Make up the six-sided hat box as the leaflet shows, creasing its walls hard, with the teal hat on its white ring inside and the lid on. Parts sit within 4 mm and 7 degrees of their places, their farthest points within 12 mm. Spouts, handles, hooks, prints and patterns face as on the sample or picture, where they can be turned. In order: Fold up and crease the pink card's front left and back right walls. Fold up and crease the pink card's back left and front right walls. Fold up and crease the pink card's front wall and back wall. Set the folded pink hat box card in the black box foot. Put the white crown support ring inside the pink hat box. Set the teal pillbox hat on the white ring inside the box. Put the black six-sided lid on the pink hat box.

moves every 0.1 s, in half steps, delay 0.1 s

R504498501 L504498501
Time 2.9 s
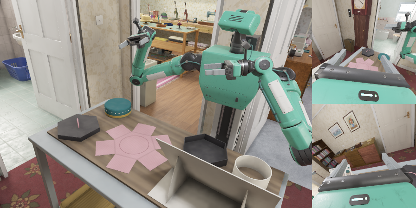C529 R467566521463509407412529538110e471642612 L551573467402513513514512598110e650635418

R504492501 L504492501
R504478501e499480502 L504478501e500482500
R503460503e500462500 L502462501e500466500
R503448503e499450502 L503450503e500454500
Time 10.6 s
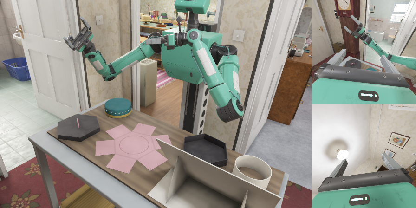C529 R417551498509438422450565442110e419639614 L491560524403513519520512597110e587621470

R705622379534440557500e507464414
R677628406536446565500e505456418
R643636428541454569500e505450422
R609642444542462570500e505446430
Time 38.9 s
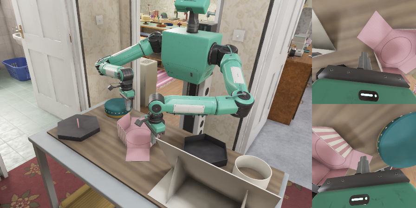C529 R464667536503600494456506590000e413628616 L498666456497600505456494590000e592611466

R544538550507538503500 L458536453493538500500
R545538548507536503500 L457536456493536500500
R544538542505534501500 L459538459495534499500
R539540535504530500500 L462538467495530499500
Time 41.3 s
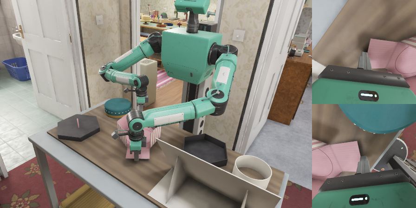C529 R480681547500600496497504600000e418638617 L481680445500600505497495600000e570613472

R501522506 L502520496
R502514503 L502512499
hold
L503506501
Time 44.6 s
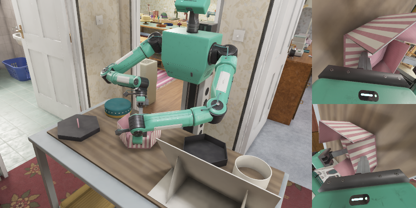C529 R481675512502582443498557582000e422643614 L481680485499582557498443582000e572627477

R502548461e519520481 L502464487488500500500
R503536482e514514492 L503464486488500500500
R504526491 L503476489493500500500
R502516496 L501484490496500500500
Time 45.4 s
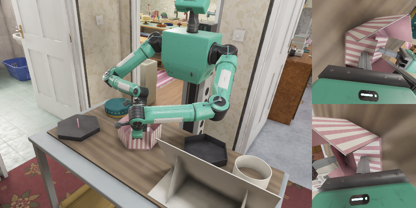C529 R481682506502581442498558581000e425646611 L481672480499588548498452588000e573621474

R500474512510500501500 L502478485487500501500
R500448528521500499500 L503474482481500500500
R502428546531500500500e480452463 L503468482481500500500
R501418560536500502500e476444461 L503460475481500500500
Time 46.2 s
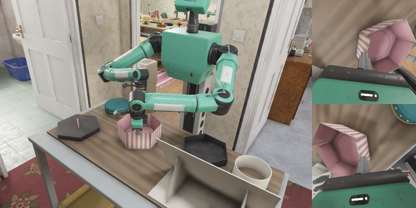C529 R481659523500598479498521598000e419631599 L481658469499598520498480598000e575609469

R501486513
hold
R501498502
hold
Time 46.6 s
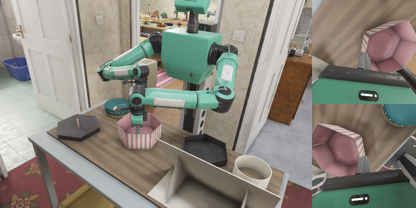C529 R481657524500599484497516599000e419630598 L481657467499599516498484599000e575607469

L501498502
R502498499503500498535 L501498502497500502535
R502498496506500494500 L502498503495500508500
R501498490509500488500 L501498506492500514500
R501498483514498480500 L502500508487498522500
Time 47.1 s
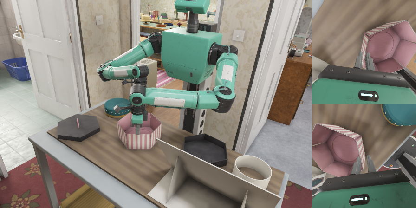C529 R481657524502599486498514599030e420630597 L481656468497599514498486599021e576608469

R502500480518498475500 L502500511484498528500
R501506483518498471500 L503502510483496534500
R502516487512498469500 L501506509487498536500
R500524493507498468500 L501514509492498537500
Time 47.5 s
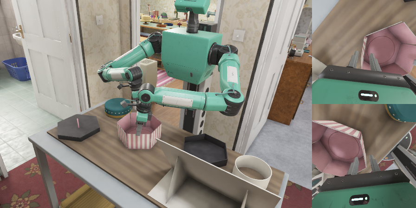C529 R481658520522598498498502600035e422632596 L482657469475597502497497600035e590612467

R499530498504500467500 L500520507495500538500
R498532501502500468500 L502526503498500539500
R501528502501500474500 L501526502499500538500
R503520501500500481500 L501526502499500538500
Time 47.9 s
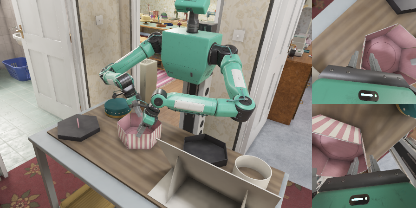C529 R481665519544590501497500600035e423639602 L481662470450587499497500600035e604621468

R501510502500500488500 L502522503500500531500
R499504503 L502516503499500522500
L499508503499500514500
L501502502
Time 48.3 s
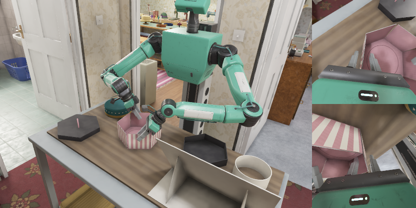C529 R481667519550587501497500600035e423640604 L482666470434575498497500600035e612627471

hold
hold
R501498502500500500465 L499498503500500500465
hold
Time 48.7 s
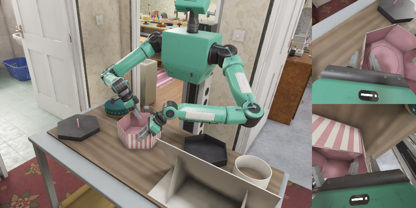C529 R481667519550587501497500600035e423640604 L482666470433574498497500600031e612627471

L501498502
hold
hold
hold
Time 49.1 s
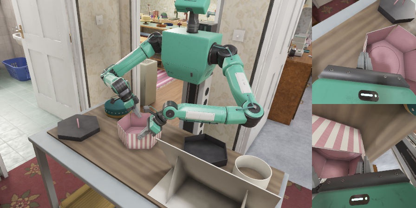C529 R481667519550587502498499600001e423640604 L482666469433574497497501600001e612627471

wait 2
R503488498 L503488505
R508476498 L508476505
R513456495496498500500 L515458502502500499500
R521444492497496499500 L525446499503498501500
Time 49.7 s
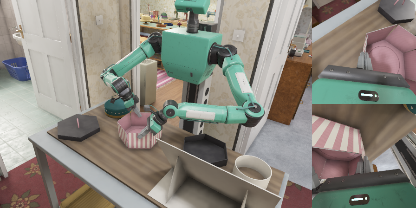C529 R481664519550587502498499600001e423639602 L483663469433574497497501600001e614625471

R532442488498494501500 L539444495504496500500
R545446482498494501500 L554450489504496500500
R561458477498492501500 L571466483504494500500
R572470473500490500500 L586478481507492500500
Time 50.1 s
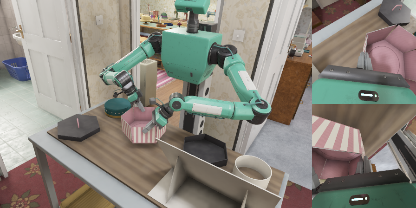C529 R489653516550587504494498600001e425635592 L492653466433574495493501600001e624620470

R581480468503488501500 L598490476507490500500
R586486465503488501500 L604494475507490500500
R589488465500488500500 L606498474507490500500
R589488465500488500500 L604496475507490500500
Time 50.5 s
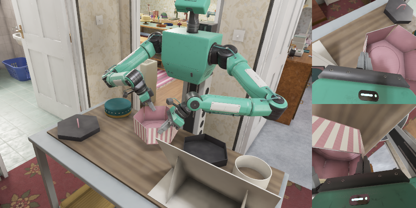C529 R505650509549587511486495599001e435633577 L512651460433574492485497599001e644615475

R586488465500488500500 L604498475507490500500
R588488464503488501500 L604498475507490500500
R588488464503488501500e574486433 L604498475507490500500
R588488464500488500500e576486436 L604496475507490500500
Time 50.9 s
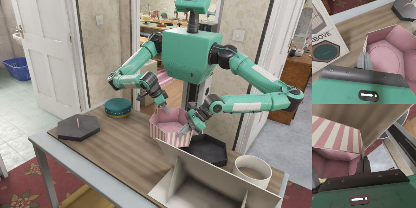C529 R523648502547586518478491597001e448630562 L534651454433574489478494597001e663606484

R588488464500490500500e576482440 L604496475507490500500
R586490465500490500500e576474443 L601498477505490501500
R583492467500490500500e566456447 L594500478505492501500
R578496470500492500500e559456455 L586504481505494501500
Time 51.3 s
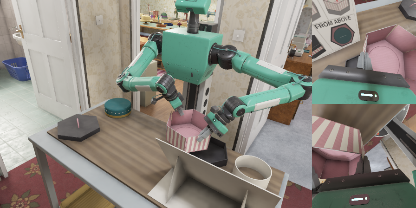C529 R541647494545586524471489595001e463624551 L555651447434574486470491595001e677594495

R568502473e557470463 L574508484505496501500
R558506479499498498500 L561510489504498500500
R541506487 L541508494
R525504492 L525506499
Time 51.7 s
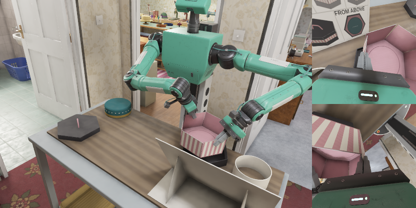C529 R554647489544586527468486594001e473620545 L570653443434574485467490594001e682588501

R511502496
L501500506
hold
hold
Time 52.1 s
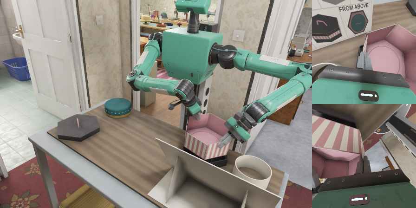C529 R557648489544586527468486594001e475620545 L573653442434574485467490594001e683587501

R498504501 L497504507504500502500
R497510499497498499500 L497510507
R498518497 L498516504
R499520494 L498520501
R501516490 L499518498
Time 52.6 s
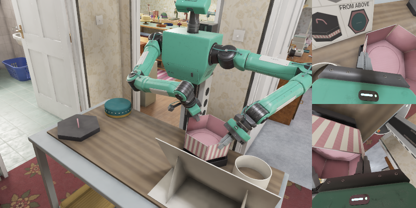C529 R556651488543586528467486594001e476621545 L573656441434574485467489594001e682588501

R503510486 L501512495
R504506488495500499500 L501504495503502501500
R502506492492500498500 L499500498500502500500
R499512498489500497500 L498498504496502498500
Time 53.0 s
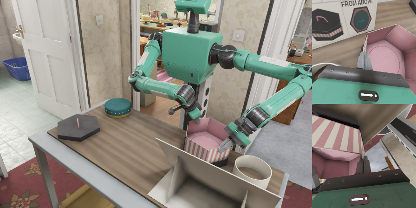C529 R557653486543586527467487594001e477621544 L573658439434574485467490594001e682589500

R498518504485500495500 L495498510493502497500
R496524509484500493500 L495502515491502496500
R496528509485500495500 L493506516491502496500
R498532508488500496500 L495516515493502497500
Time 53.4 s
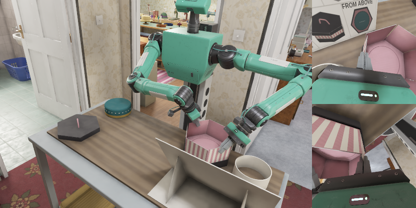C529 R557658487546586521467494594001e473625547 L573659440436574479466498594001e682589501

R499532505489500497500 L497524514
R498532504 L497528511
R498526501 L496526509
R498518501 L496520509503502501500
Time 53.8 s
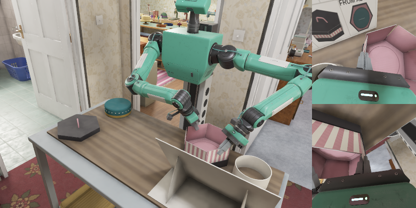C529 R556665487547587518467498594001e472629549 L573664440437574477466501594001e681590500

R498510501 L496512509
R498504501
hold
hold
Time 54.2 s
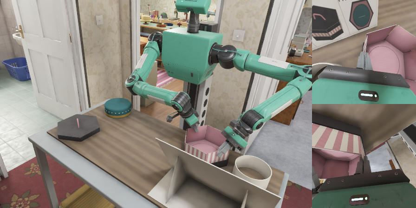C529 R556666488547587517467499594001e472630550 L573665440437574476466502594001e681590500

R500504500497500499517 L496506509504502500517
hold
R498504501 L498500504
hold
